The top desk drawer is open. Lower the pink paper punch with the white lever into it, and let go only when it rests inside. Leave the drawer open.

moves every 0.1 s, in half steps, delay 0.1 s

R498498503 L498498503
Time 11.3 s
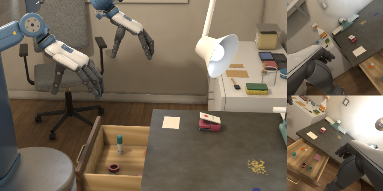C526 R438653576501600500600499490136t521485675i530648677m506649678r482650673l460647646e307621538 L484658679500600500401500510136t521516675i530351677m506351678r482350673l460353646e462606795

R511500505498496499500t500503501i500497501m500496500r500496500l500497501
R532504513497488498500t500507501i500493501m500493500r500493500l500495503
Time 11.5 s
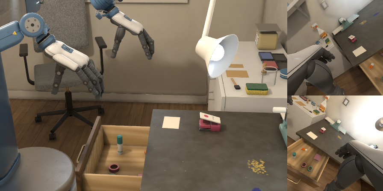C526 R439653576501600500600499491136t521485675i530648677m506648678r482648673l460646647e308620537 L483658679500600500401500510136t521516675i530351677m506351678r482350673l460353646e462606795

R558510522495478497500t500510501i500490501m500490500r500491500l500494503
R579516530495470494500t500510500i500490500m500490500r500490500l500495503
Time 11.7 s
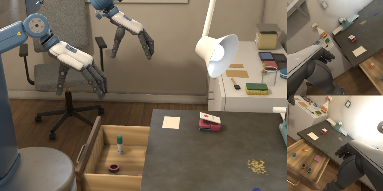C526 R445654578501600498600499499127t521492677i530640678m506642678r482642673l460642649e315617533 L483658679500600500401500510136t521516675i530351677m506351678r482350673l460353646e462606795

R582516529495470494500t500510500i500491500m500490500r500490500l501494503
R569512527496474492500t500510500i500491500m500490500r500490500l500495502
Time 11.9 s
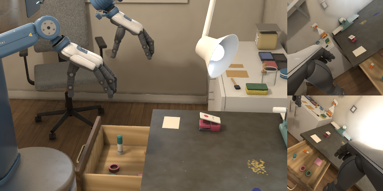C526 R454657581503600496599498511114t521499677i530634678m506635678r482635673l461638651e325612528 L484658679500600500401500510136t521516675i530351677m506351678r482350673l460353646e462606795

R559508525497478490500t500510500i500490500m500489500r500490500l500493503e562464475
R553508523497480490500t500505500i500490500m500490500r500490500l500492503e557482486
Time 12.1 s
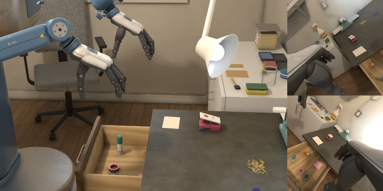C526 R461658584505600494598496519101t521505677i530627678m506628678r482629673l461633653e332608525 L484658679500600500401500510136t521516675i530351677m506351678r482350673l460353646e462606795

R555506520497480493500t500505500i500497500m500495500r500495500l500493502e551532507
R555510522497480493500t500504500i500497500m500497500r500497500l500498501e548580532 L499498502
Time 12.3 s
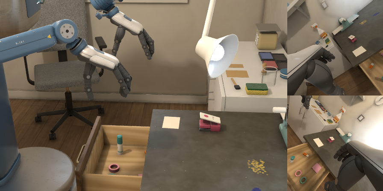C526 R466659585507600493596495526094t521508677i530622678m506623678r482623673l461628655e338609525 L483658679500600500401500510136t521516675i530351677m506351678r482350673l460353646e462606795

R559510525497480493500t500501500i500500499m500499500l500497500e550596543
R568514529496474492500t500508500i500495500m500497500e563594550
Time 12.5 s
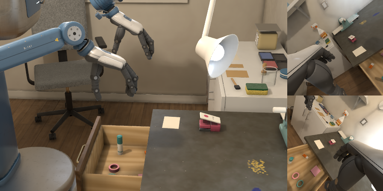C526 R473661587509599492594494533091t521510677i530622678m506622678r482623673l461627655e343619530 L484658679500600500401500510136t521516675i530351677m506351678r482350673l460353646e462606795

R583516532496470492500t500502500i500499500m500499500r500499500l500498500e579574544
R590518535494466491500e589550537
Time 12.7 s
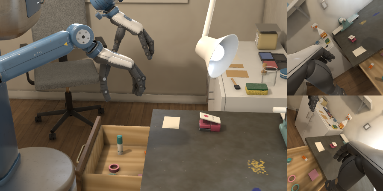C526 R482663590512599491590493544085t522514677i530619678m506620678r482622673l461625655e351627534 L484658679500600500401500510136t521516675i530351677m506351678r482350673l460353646e462606795

R595518536494464491500e593536535
R595518536494464491500i500501500
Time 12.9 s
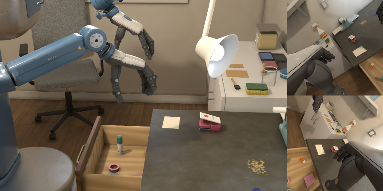C526 R492665594515598490583493556087t521513677i530620678m506621678r482622673l461625655e361630538 L484658679500600500401500510136t521516675i530351677m506351678r482350673l460353646e462606795

R596516534493466490500
R596518534493466490500
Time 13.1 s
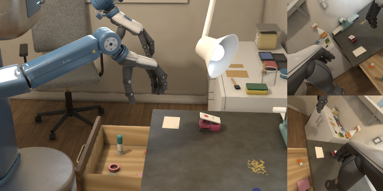C526 R503667597518598490575493566087t521512677i530621678m506621678r482622673l461625655e372633542 L484658679500600500401500510136t521516675i530351677m506351678r482350673l460353646e462606795

R595518536495466489500
R595520536495464489500
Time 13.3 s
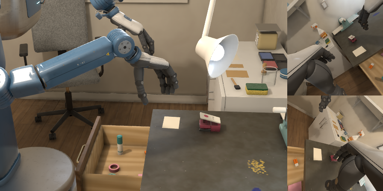C526 R513670601522597490565493575087t521512677i530621678m506621678r482622673l461625655e382634546 L484658679500600500401500510136t521516675i530351677m506351678r482350673l460353646e462606795

R596520534493464490500
R594522533493466490500
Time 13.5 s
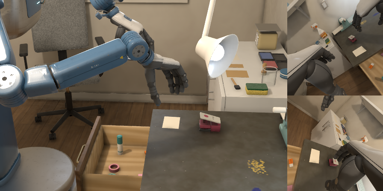C526 R524672604526596491554493584087t521512677i530621678m506621678r482622673l461625655e392635552 L484658679500600500401500510136t521516675i530351677m506351678r482350673l460353646e462606795

R594526533494466491500
R593530532494466491500
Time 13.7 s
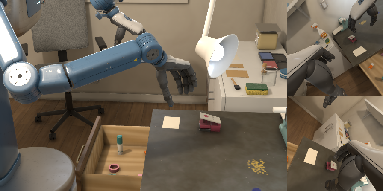C526 R534675608529595492543494590087t521512677i530621678m506621678r482622673l461625655e402634558 L484658679500600500401500510136t521516675i530351677m506351678r482350673l460353646e462606795

R593532532493466490500
R587536530491466491500
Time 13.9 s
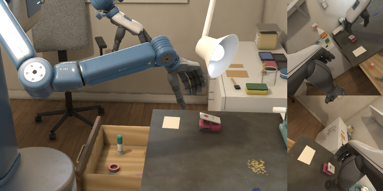C526 R545679611533594494531495595087t521512677i530621678m506621678r482622673l461625655e412633565 L484658679500600500401500510136t521516675i530351677m506351678r482350673l460353646e462606795

R582540529491466491500
R572538527493470493500
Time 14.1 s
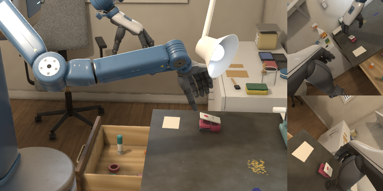C526 R554684614535593496518498598087t521512677i530621678m506621678r482622673l461625655e422630574 L484658679500600500401500510136t521516675i530351677m506351678r482350673l460353646e462606795

R558532522495476494500
R534518514496486495500
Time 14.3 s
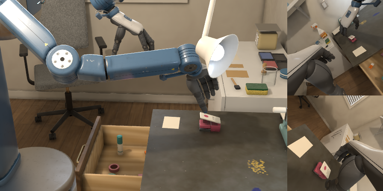C526 R561688617537593498508499600087t521512677i530621678m506621678r482622673l461625655e431626582 L484658679500600500401500510136t521516675i530351677m506351678r482350673l460353646e462606795

R513506507
hold
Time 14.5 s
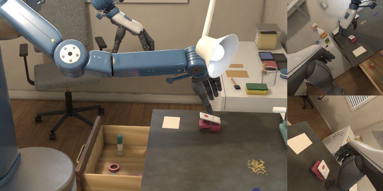C526 R563689617538592498506500600087t521512677i530621678m506621678r482622673l461625655e433625584 L484658679500600500401500510136t521516675i530351677m506351678r482350673l460353646e462606795

hold
hold
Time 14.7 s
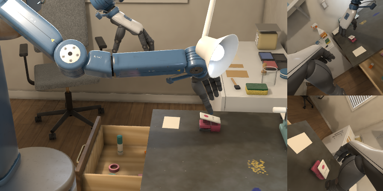C526 R563689617539592498506500600087t521512677i530621678m506621678r482622673l461625655e432625584 L483658679500600500401500510136t521516675i530351677m506351678r482350673l460353646e462606795

hold
hold
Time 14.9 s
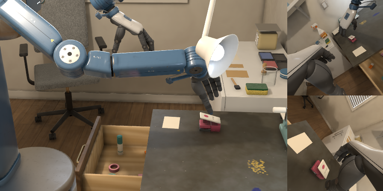C526 R563689617539592498506500600087t521512677i530621678m506621678r482622673l461625655e432626584 L484658679500600500401500510136t521516675i530351677m506351678r482350673l460353646e462606795

R496496502
hold
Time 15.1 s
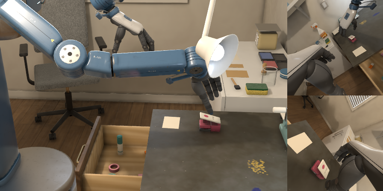C526 R563689617539592498506500600087t521512677i530621678m506621678r482622673l461625655e432626584 L484658679500600500401500510136t521516675i530351677m506351678r482350673l460353646e462606795

hold
hold
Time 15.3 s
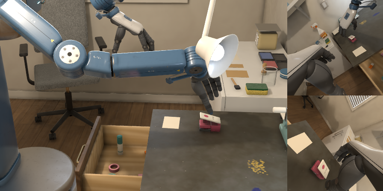C526 R563689617539592498506500600087t521512677i530621678m506621678r482622673l461625655e432626584 L484658679500600500401500510136t521516675i530351677m506351678r482350673l460353646e462606795

R499514504t500502500i500498500m500498500r500498500l500497500
R504532505t500505500i500495500m500495500r500495500l500494500
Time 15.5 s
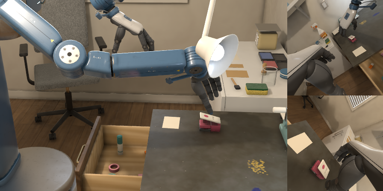C526 R563690617539592498506500600087t521512677i530620678m506620678r482621673l461624655e432626584 L484658679500600500401500510136t521516675i530351677m506351678r482350673l460353646e462606795

R507554507498498499500m500495500r500495500l500494500
R507564505t500505500i500495500m500495500r500495500l500496500
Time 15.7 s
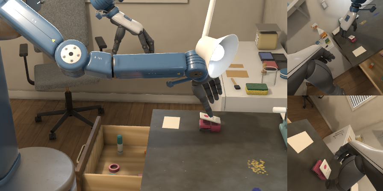C526 R564695618539592498506500600079t521516677i530617678m506616678r482618673l461619655e434626588 L484658679500600500401500510136t521516675i530351677m506351678r482350673l460353646e462606795

R503570507t500502500i500499500m500499500r500496500
R498566503t500512499i500494499m500497499
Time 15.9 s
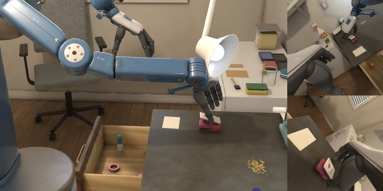C526 R565704618539592498505500600075t522518677i530615678m506615678r482615673l461617655e436626592 L484658679500600500401500510136t521516675i530351677m506351678r482350673l460353646e462606795

R498552503t500501500i500498500m500499500
R496534502t500506500i500496500m500497500
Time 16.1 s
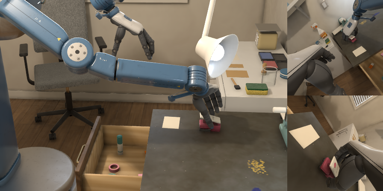C526 R565710618539592498505500600067t522524676i530612678m506613677r482614673l461617655e438626596 L484658679500600500401500510136t521516675i530351677m506351678r482350673l460353646e462606795

R496512502t500496500i500501500m500500501
Rt500497500
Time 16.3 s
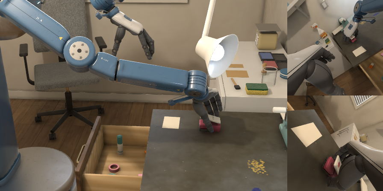C526 R565713618539592498505500600067t522524676i530611678m506612678r482614673l461617655e438626597 L484658679500600500401500510136t521516675i530351677m506351678r482350673l460353646e462606795

R496496502i500502500m500501500
Rt500502500i500498500m500498499r500498500l500497500
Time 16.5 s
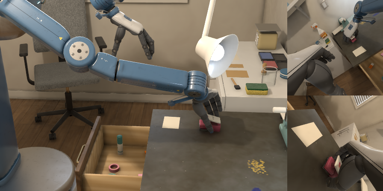C526 R565713618539592498505500600071t521520676i530612678m506613678r482614673l461617655e438626597 L484658679500600500401500510136t521516675i530351677m506351678r482350673l460353646e462606795

Rt500506500i500494500m500494499r500495500l500494500
Rt500509500i500491500m500491500r500492500l500491500
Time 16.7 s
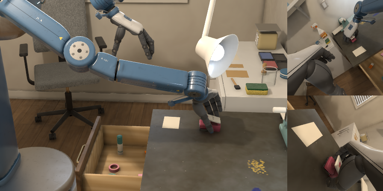C526 R565713618539592498505500600066t522523676i530610678m506611677r483611673l461614655e438626597 L484658679500600500401500510136t521516675i530351677m506351678r482350673l460353646e462606795

Rt500510500i500490500m500490500r500490500l500490500
Rt500510500i500490500m500489500r500489500l500490500
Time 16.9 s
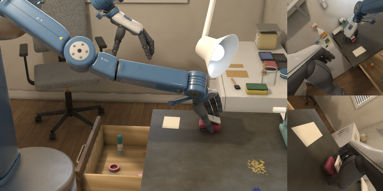C526 R565713618539592498505500600053t522529676i530603678m506604678r483605673l461607655e438626597 L484658679500600500401500510136t521516675i530351677m506351678r482350673l460353646e462606795

Rt500501500i500499500m499500500r500494500l500495500
Rt501512497i500495498m500500499
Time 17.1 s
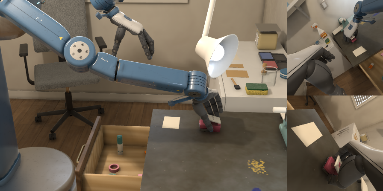C526 R565713618539592498505500600049t521530677i530601678m506601678r483599673l461602655e438626597 L484658679500600500401500510136t521516675i530351677m506351678r482350673l460353646e462606795

Rt502525493i500489497m500496498
Rt503531491i499484496m501492497
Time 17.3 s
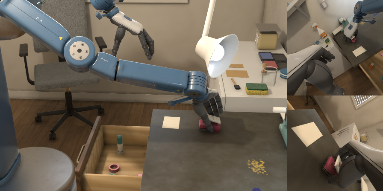C526 R565713618539592498505500600047t522534676i530602677m506602677r483599673l461602655e438626597 L484658679500600500401500510136t521516675i530351677m506351678r482350673l460353646e462606795

Rt502528492i499482496
Rt502529492i499479496m500489498r500496500l500497500
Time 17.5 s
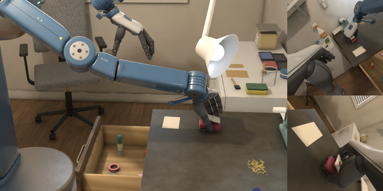C526 R565713618539592498505500600046t522535675i530602677m506602677r483599673l461602655e438626597 L484658679500600500401500510136t521516675i530351677m506351678r482350673l460353646e462606795

hold
Rt502530492r500495499
Rr500495498
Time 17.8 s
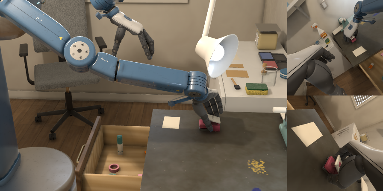C526 R565713618539592498505500600046t522534676i529601678m505601678r482597673l460599655e438626597 L484658679500600500401500510136t521516675i530351677m506351678r482350673l460353646e462606795

hold
R493494503
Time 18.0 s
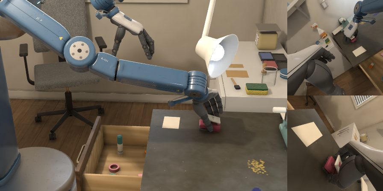C526 R565713618539592498505500600046t522534676i529601678m505600678r482596672l460599655e438626597 L484658679500600500401500510136t521516675i530351677m506351678r482350673l460353646e462606795

R492492501
hold
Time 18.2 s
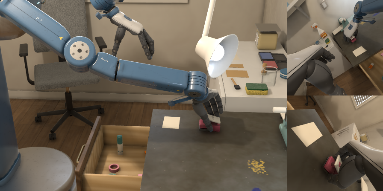C526 R565713618539592498505500600046t522534676i529601678m505600678r482596672l460599655e438627596 L484658679500600500401500510136t521516675i530351677m506351678r482350673l460353646e462606795

hold
hold
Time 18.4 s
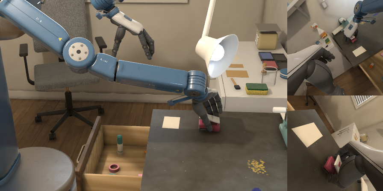C526 R565712618539592498505500600046t523534676i529601678m505600678r482596672l460599655e437627596 L484658679500600500401500510136t521516675i530351677m506351678r482350673l460353646e462606795

R493470503
R489446502
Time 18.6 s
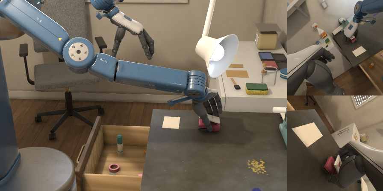C526 R565712618539592498506500600046t523534676i529601678m505600678r482596672l460599655e436628595 L484658679500600500401500510136t521516675i530351677m506351678r482350673l460353646e462606795

R472432497t500531491i500481495r500497500
R451434497500498500500
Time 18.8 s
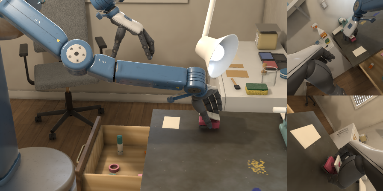C526 R564706618539592497506501600046t523534676i529601678m505600678r482596672l460599655e432630589 L484658679500600500401500510136t521516675i530351677m506351678r482350673l460353646e462606795

R427448495500496500500e443522432
R406470494502492501500
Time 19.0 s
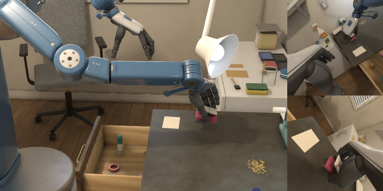C526 R558699618540592497505501600046t522534676i530601678m505600678r482597673l460599655e425633581 L484658679500600500401500510136t521516675i530351677m506351678r482350673l460353646e462606795

R393490492502492501500
R390496492504492501500
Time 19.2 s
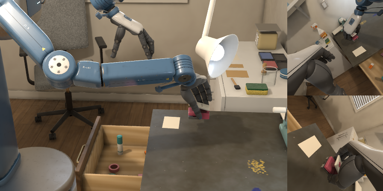C526 R547697617540592498502501600046t522534676i530601678m505600678r482597673l460599655e415637573 L484658679500600500401500510136t521516675i530351677m506351678r482350673l460353646e462606795

R390498492503492502500
R390500492500492503500
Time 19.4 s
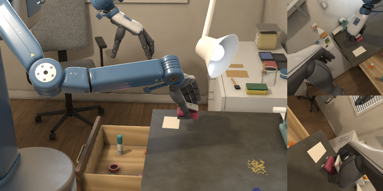C526 R536697616540591500500501600046t522534676i530601678m505600678r482597673l460599655e405639566 L484658679500600500401500510136t521516675i530351677m506351678r482350673l460353646e462606795

R390500492500492503500
R389500494502492501500
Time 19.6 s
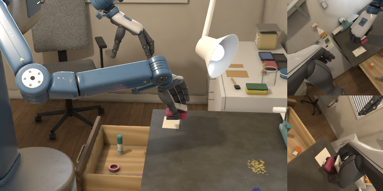C526 R524697616540592500497501600046t522534676i530601678m505600678r482597673l460599655e396641560 L484658679500600500401500510136t521516675i530351677m506351678r482350673l460353646e462606795

R390498492503492502500
R390498492502492504500
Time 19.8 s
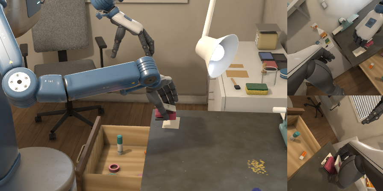C526 R510697615541591502494500600046t522534676i530601678m505600678r482597673l460599655e386641554 L484658679500600500401500510136t521516675i530351677m506351678r482350673l460353646e462606795

R391506494500492503500
R391516494500492503500
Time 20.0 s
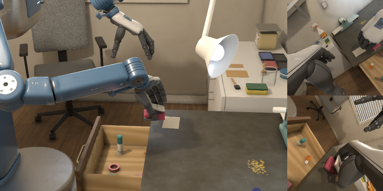C526 R501697614540591503492500600046t522534676i530601678m505600678r482597673l460599655e377640549 L484658679500600500401500510136t521516675i530351677m506351678r482350673l460353646e462606795

R407540495500492503500e438492473
R432568496500494503500
